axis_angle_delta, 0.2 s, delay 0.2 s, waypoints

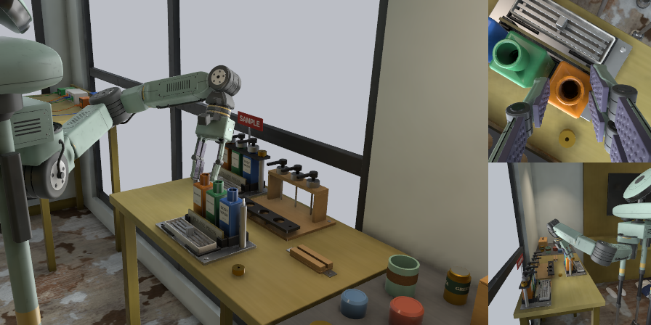R 569 -202 133, -42 -11 -90, -26 97 0, 37. Camera -271 -987 545, 75 59 -32, 62 -78 2

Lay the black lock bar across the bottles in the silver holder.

position: 0.0 0.0 1.8
